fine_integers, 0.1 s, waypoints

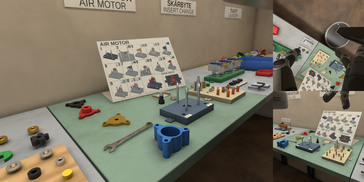R 151 -433 322, 0 0 -100, -50 87 0, 118, tips 0 -73 177, 30 123 158, 0 68 178, -30 123 158. Base. Camera 22 423 250, 76 -59 -28, -62 -78 -7
15120,-43326,32199,8054,-30349,-28,11780,0,-7302,17656,3034,12340,15824,0,6807,17849,-3034,12339,15824,0,0,0

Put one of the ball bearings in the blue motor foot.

17894,-42518,30141,10297,-29698,4,10110,0,-6395,17607,3034,12469,15767,0,5863,17803,-3034,12469,15767,0,0,0
